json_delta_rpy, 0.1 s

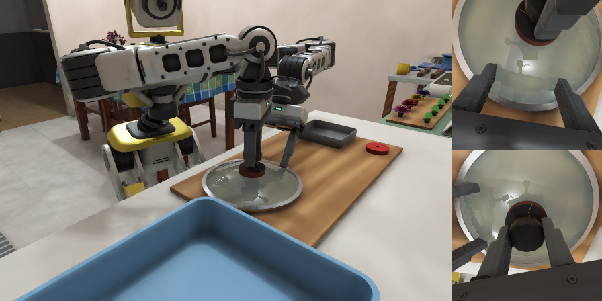R 496 -1 76, 0 0 -100, 63 -78 0, 36. L 465 64 42, 24 -53 -82, -91 -42 1, 70. Base. Camera 931 -342 339, -77 49 -42, 54 84 -1

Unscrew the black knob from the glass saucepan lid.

{"right": {"rotation": {"roll": 0.2, "pitch": 0.2, "yaw": -1.4}, "grip": 0.46}}
